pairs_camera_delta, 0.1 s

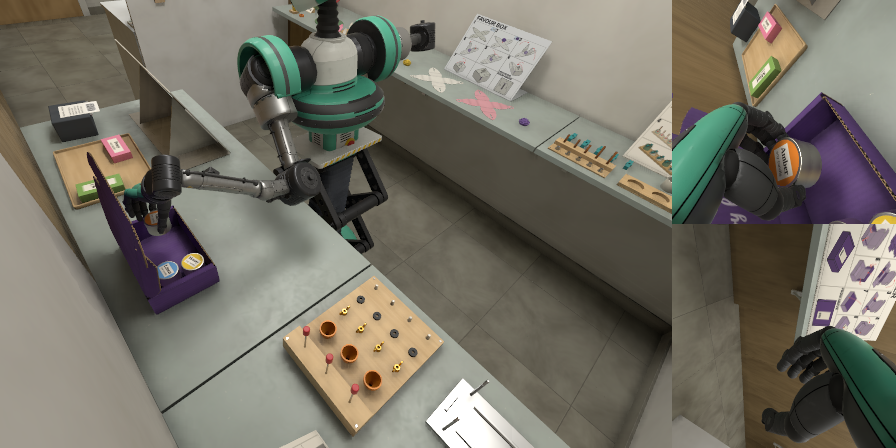R -176 -623 1466, -68 -3 73, -55 67 -49, 44, tips 15 17 124, 21 76 125, 4 76 126, -13 77 121, -28 79 109. L -430 -8 816, -28 76 59, 64 60 -47, 45, tips 15 -17 124, 21 -79 125, 4 -76 125, -13 -69 122, -28 -72 109. Base. Camera 1574, 11 -68 -73

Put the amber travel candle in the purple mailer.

R: position x=+0 y=+0 z=+0 grip=+1 thumb thumb_x=+0 thumb_y=-1 thumb_z=+0 index index_x=+0 index_y=-1 index_z=+0 middle middle_x=+0 middle_y=+0 middle_z=+0 ring ring_x=+0 ring_y=+0 ring_z=+0 little little_x=+0 little_y=+0 little_z=+0 | L: position x=+25 y=+27 z=-8 rotation rx=-0.1 ry=+0.4 rz=+0.3 grip=-15 thumb thumb_x=+4 thumb_y=-37 thumb_z=-11 index index_x=-1 index_y=+24 index_z=-5 middle middle_x=+1 middle_y=+13 middle_z=-3 little little_x=+0 little_y=+0 little_z=+0 | base forward=+0 left=+0 turn_left=+0.0
